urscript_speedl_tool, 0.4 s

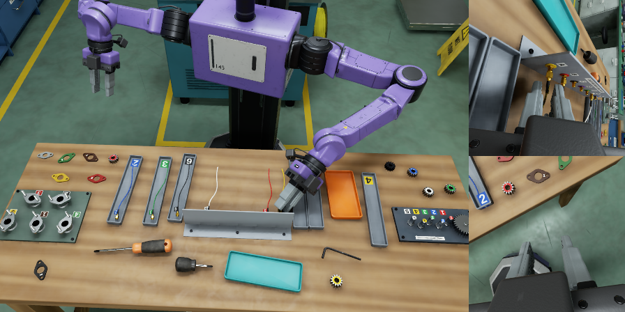R -403 796 901, -13 93 -35, -94 0 34, 38. L 129 909 556, -60 50 -62, -65 -76 3, 15. Base. Camera 950, 0 78 63, 100 0 0

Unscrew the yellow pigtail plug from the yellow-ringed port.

speedl(in_tool([0.000, 0.000, 0.000, 0.00, 0.00, 0.00]), a=5) # right
rq_move(152) # right
speedl(in_tool([0.002, 0.001, 0.002, 0.10, -0.01, 0.11]), a=5) # left
rq_move(215) # left
set_base([0.000, 0.000, 0.000])
